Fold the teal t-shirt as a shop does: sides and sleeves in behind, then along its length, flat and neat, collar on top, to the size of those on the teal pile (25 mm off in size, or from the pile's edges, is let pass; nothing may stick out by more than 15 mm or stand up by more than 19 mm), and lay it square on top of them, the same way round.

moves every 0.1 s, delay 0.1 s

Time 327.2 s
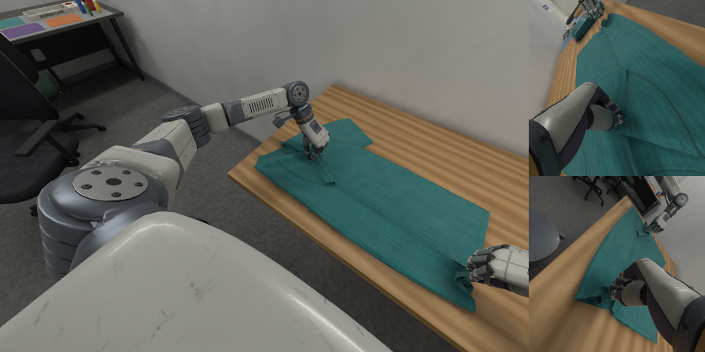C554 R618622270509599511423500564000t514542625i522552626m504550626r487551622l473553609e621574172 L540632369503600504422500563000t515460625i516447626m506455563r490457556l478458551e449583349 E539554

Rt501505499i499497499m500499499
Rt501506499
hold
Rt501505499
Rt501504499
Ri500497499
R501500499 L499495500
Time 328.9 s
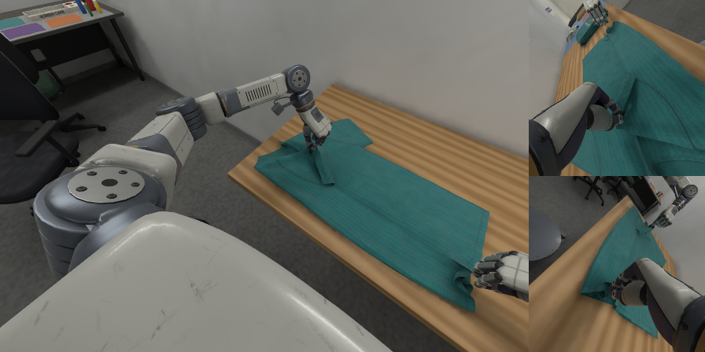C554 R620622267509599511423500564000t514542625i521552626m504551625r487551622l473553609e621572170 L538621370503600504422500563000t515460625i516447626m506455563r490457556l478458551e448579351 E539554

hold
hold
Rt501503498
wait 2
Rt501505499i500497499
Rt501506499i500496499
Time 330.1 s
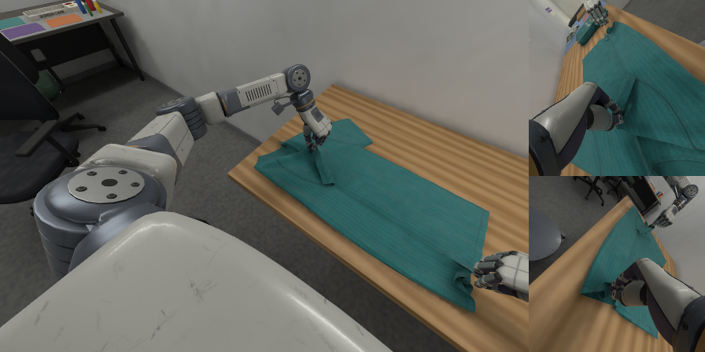C554 R620622267509599511423500564000t514542625i521552626m504550625r487551622l473553609e621572170 L539621370503600504423500563000t515460625i516447626m506455563r490457556l478458551e448578351 E539554

Rt501504498
Ri500497499
Rt501505498
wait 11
Rt501502500i500502501m500498499
Rt500487503i501517504m501491489r501496497l501498499
Rt499469503i498536502m502487471r503484478l506489490
Rt498457500i497544498m502492457r503484458l510482471
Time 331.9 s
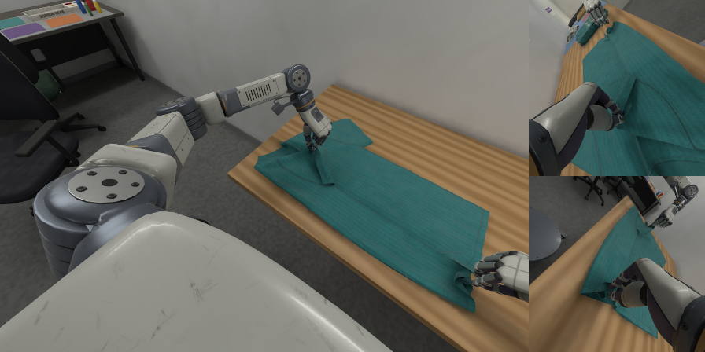C554 R620622267509599511423500564009t514530627i522567629m505541612r489544615l475549607e621572170 L539621370503600504422500563000t515460625i516447626m506455563r490457556l478458551e448578351 E539554

Rt502466499i496537496m501501465r502494455l506488458
Rt502474496i495523495r500505468l501498465
Rt501485496i496513496l499504479
Rm500502497l499503493
Rm500502497l500501497
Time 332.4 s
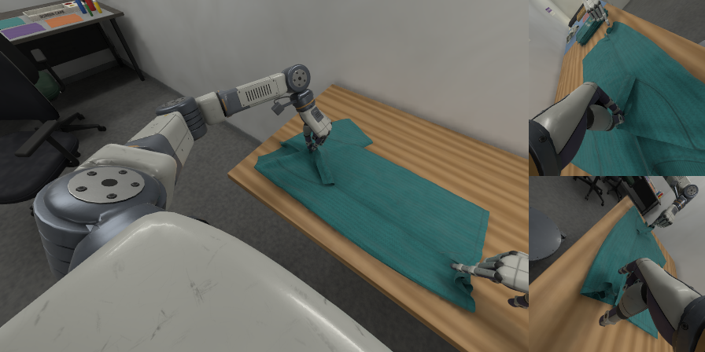C554 R620622267509599511423500564069t515489623i515605624m506542576r491540567l479539561e621572170 L539621370503600504422500563000t515460625i516447626m506455563r490457556l478458551e448578351 E539554

Rt500498500l500500498
Rl500500499
hold
Rt500505501i500498501
R501500501t500517502i500488502
R501500502499499501500t500516501
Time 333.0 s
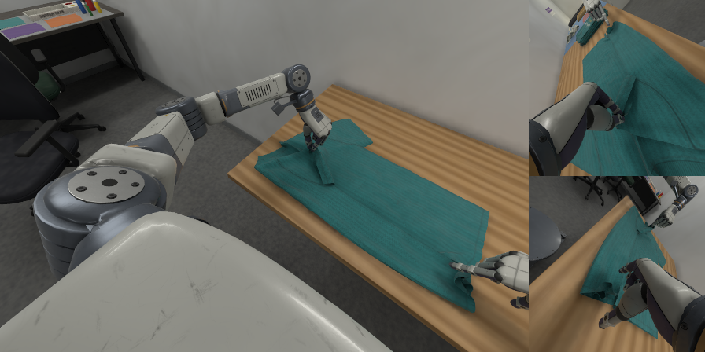C554 R620622267509599511423500564064t515494624i515602625m506544574r491540567l479539560e621573170 L539621370503600504423500563000t515460625i516447626m506455563r490457556l478458551e448578351 E539554

R501500503t500513500i500486500
R501501504499500501500t500511500i500489500
R501501503t500514500i500489500
R501501503t500515500i500488500
R500500503499500501500t500511500i500489500
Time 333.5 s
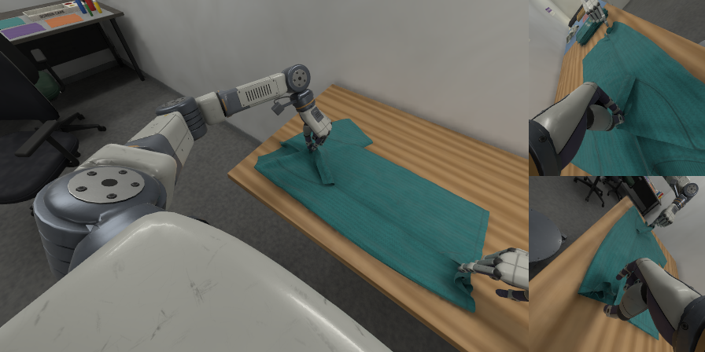C554 R621623269508599510423500564031t515516625i515581626m506544574r491540567l479539560e621574172 L539621370503600504423500563000t515460625i516447626m506455563r490457556l478458551e448578351 E539554

R500500504t500509500i500488500
R501501504t500508500i500488500
R501501503499500500500t500499500i500497500
R501501503499500501500t501512497i501487497m500500498r500501498l500500498
R501500503t500502500i500497500m500500501r500500499l500500499
